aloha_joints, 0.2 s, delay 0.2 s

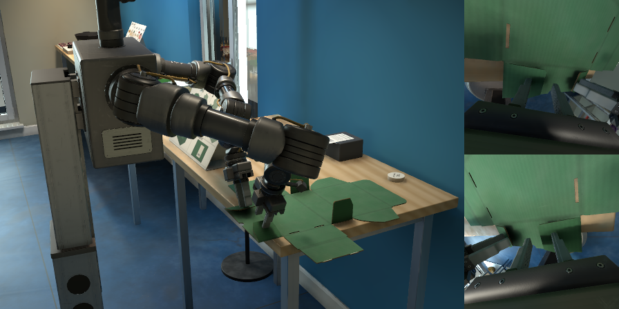R joints 74 41 -102 116 -51 -9 -28, 409 -144 40, -5 43 -90, 8 -90 -43, 40. L joints 77 13 -107 111 -48 -22 3, 397 -28 39, 4 -43 -90, 9 -90 44, 41. Torso joints 846. Base. Camera -93 -1437 739, 29 89 -34, 95 -32 -3
[1.340, 0.234, -1.870, 1.938, -0.841, -0.392, 0.044, 0.37, 1.291, 0.711, -1.772, 2.026, -0.894, -0.163, -0.480, 0.36, 0.846, 0.000, 0.000, 0.000]

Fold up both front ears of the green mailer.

[1.319, 0.226, -1.875, 1.907, -0.823, -0.397, 0.016, 0.37, 1.268, 0.701, -1.775, 2.004, -0.878, -0.173, -0.501, 0.36, 0.846, 0.000, 0.000, 0.000]
